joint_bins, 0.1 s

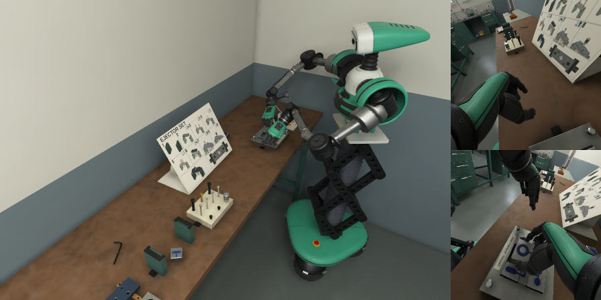R joints 79 66 -104 106 122 -40 -38, 376 -154 927, -31 22 -93, 50 86 3, 32, tips 15 14 124, 15 77 125, 6 45 63, -10 43 56, -22 42 51. L joints 55 19 -81 106 13 -111 140, 450 16 950, 35 -18 -92, -50 -87 -2, 25, tips 15 -19 124, 15 -75 125, 7 -43 74, -10 -40 66, -21 -39 60. Torso joints 353. Base. Camera 630 1294 1789, 2 -82 -57, -100 -3 0

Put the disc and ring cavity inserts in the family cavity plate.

128 128 128 128 128 128 128 44 128 128 128 128 128 128 128 128 128 128 128 128 128 128 128 128 128 128 128 128 128 128 66 128 128 128 128 128 128 128 128 128 128 128 128 128 128 128 128 128 128 128
